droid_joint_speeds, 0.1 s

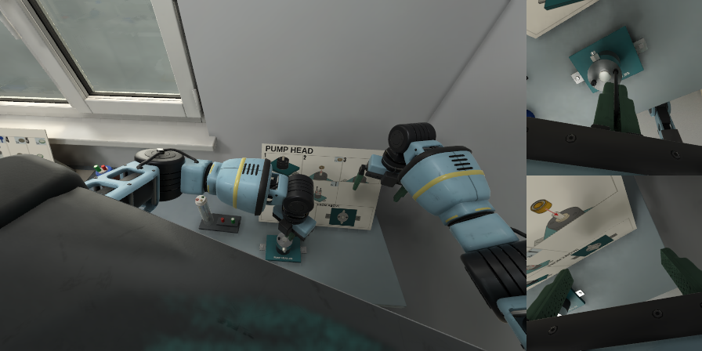R joints 68 8 -47 52 43 -97 29, 582 -147 205, 1 0 -100, 0 -100 0, 110. L joints 68 22 -89 97 61 -83 -126, 383 63 127, 1 0 -100, -38 -93 -1, 4. Torso joints 519. Base. Head 22 48. Camera 82 29 721, 62 25 -74, 37 -93 0

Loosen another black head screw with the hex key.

[0.00, 0.00, 0.00, 0.00, 0.00, 0.00, 0.00, 0.00, -0.27, -0.09, 0.34, -0.05, -0.23, -0.25, 2.08, 1.00, 0.000, 0.000, 0.000, 0.00, 0.00, 0.00]
